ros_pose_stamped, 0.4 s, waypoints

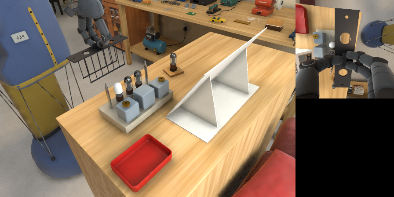R 648 -2 271, -1 1 -100, -99 14 1, 6, tips 0 -16 158, 15 12 160, -15 12 160. Camera 1225 -464 593, -48 60 -63, 81 58 -7
pose: {position: {x: 0.6480, y: -0.0016, z: 0.2707}, orientation: {x: 0.656, y: -0.755, z: -0.004, w: 0.000}}
gripper: {position: 0.0059}
thumb: {thumb_x: 0.0000, thumb_y: -0.0160, thumb_z: 0.1580}
index: {index_x: 0.0152, index_y: 0.0124, index_z: 0.1602}
middle: {middle_x: -0.0152, middle_y: 0.0123, middle_z: 0.1600}

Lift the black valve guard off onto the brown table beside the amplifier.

pose: {position: {x: 0.6092, y: -0.0208, z: 0.1936}, orientation: {x: 0.656, y: -0.755, z: -0.012, w: 0.007}}
gripper: {position: 0.0000}
thumb: {thumb_x: 0.0000, thumb_y: -0.0034, thumb_z: 0.1505}
index: {index_x: 0.0152, index_y: -0.0001, index_z: 0.1536}
middle: {middle_x: -0.0152, middle_y: 0.0007, middle_z: 0.1544}
